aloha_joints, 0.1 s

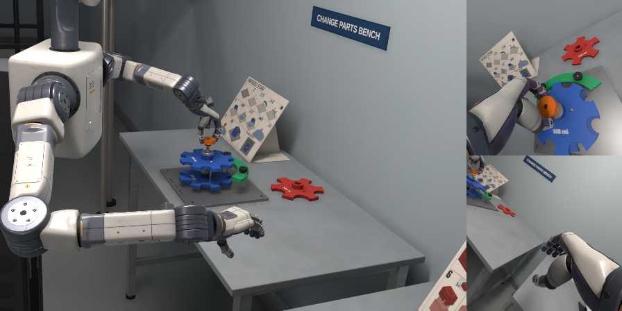R joints 17 60 -15 93 116 -50 -61, 559 -320 214, 31 40 -86, 53 68 50, 56, tips 15 11 125, 21 82 126, 4 82 125, -12 83 122, -27 85 109. L joints -23 77 13 128 37 -83 84, 419 460 189, 1 -1 -100, -68 -73 0, 45, tips 15 -16 124, 24 -76 125, 6 -76 125, -10 -42 56, -22 -42 51. Torso joints 831. Base. Camera 548 -1542 887, -2 94 -35, 100 5 8
[-0.408, 1.347, 0.219, 2.230, 0.646, -1.446, 1.473, 0.46, 0.015, -0.016, 0.124, 0.024, -0.076, 0.125, 0.006, -0.076, 0.125, -0.010, -0.042, 0.056, -0.022, -0.042, 0.051, 0.288, 1.049, -0.257, 1.627, 2.019, -0.867, -1.062, 0.58, 0.015, 0.011, 0.125, 0.021, 0.082, 0.126, 0.004, 0.082, 0.125, -0.012, 0.083, 0.122, -0.027, 0.085, 0.109, 0.831, 0.000, 0.000, 0.000]

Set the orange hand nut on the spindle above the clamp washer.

[-0.358, 1.389, 0.133, 2.227, 0.636, -1.443, 1.511, 0.31, 0.016, -0.032, 0.121, 0.023, -0.068, 0.124, 0.006, -0.069, 0.123, -0.011, -0.042, 0.056, -0.022, -0.042, 0.051, 0.288, 1.049, -0.257, 1.627, 2.019, -0.867, -1.062, 0.58, 0.015, 0.011, 0.125, 0.021, 0.082, 0.126, 0.004, 0.082, 0.125, -0.012, 0.083, 0.122, -0.027, 0.084, 0.109, 0.831, 0.000, 0.000, 0.000]
